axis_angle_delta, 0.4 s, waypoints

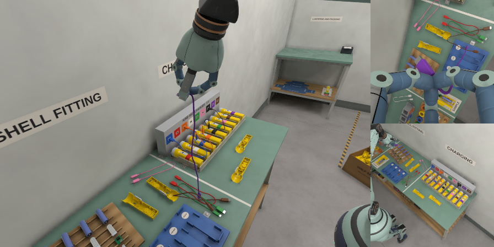R 496 234 496, 40 -8 -91, -89 17 -41, 0, tips 0 -6 131, 8 4 133, -9 3 133. Base. Camera 243 573 679, 52 -67 -53, -80 -59 -4

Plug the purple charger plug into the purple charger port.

position: 0.0 0.0 0.0; thumb: 0.0 0.7 -0.5; index: -1.3 -0.7 -1.1; middle: 1.3 -0.6 -1.1
base: 0.0 0.0 0.0
